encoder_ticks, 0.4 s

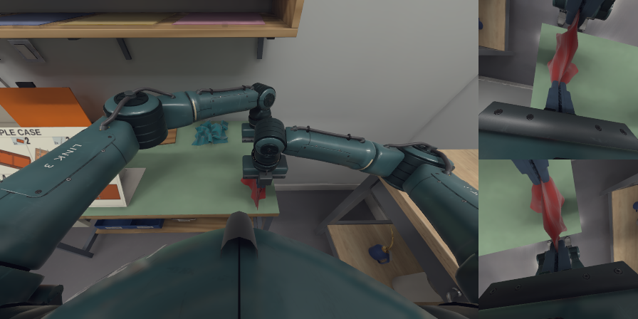R joints 67 28 -78 116 65 -101 83, 384 -67 159, 12 -3 -99, 0 -100 3, 3. L joints 87 -5 -98 53 100 -85 -122, 500 -67 161, -14 -3 -99, 0 100 -3, 2. Torso joints 470. Base. Head 0 48. Camera 108 0 577, 67 0 -74, 0 -100 0
2815,2362,1163,3369,2793,903,2997,3,3039,1991,934,2656,3187,1080,655,2,470,0,0,2048,2048,2594

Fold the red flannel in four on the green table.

2807,2396,1162,3383,2788,910,2979,1,3036,1953,919,2608,3201,1091,642,5,471,0,0,2048,2049,2594
